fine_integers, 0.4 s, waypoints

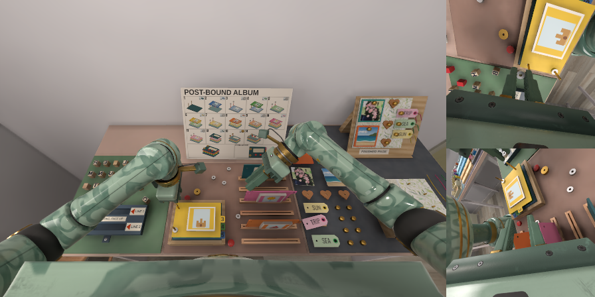R 346 -82 958, -33 67 -66, 84 -11 -54, 25. L 329 143 920, 1 1 -100, -100 0 -1, 15. Base. Head 0 54. Camera 107 0 1473, 58 0 -81, 0 -100 0
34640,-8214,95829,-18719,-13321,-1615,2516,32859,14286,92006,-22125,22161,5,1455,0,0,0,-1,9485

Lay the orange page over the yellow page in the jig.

30639,-17214,93829,-17665,-14669,-4990,2516,30659,14887,92206,-22225,22139,80,0,29,28,1,25,9474
